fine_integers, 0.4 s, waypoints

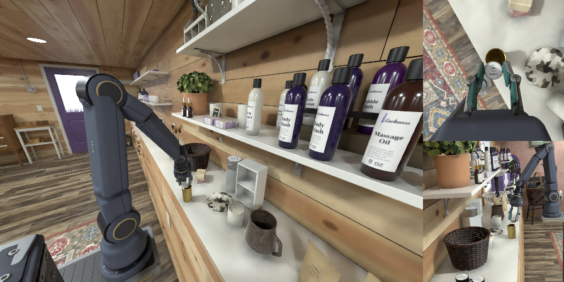R 373 195 127, 22 44 -87, 89 -45 0, 37. Camera 160 -381 540, 51 80 -32, 84 -54 0
37343,19530,12736,-23903,-14705,-6194,3678

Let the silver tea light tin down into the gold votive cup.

38694,21052,11662,-23898,-14719,-6197,3098
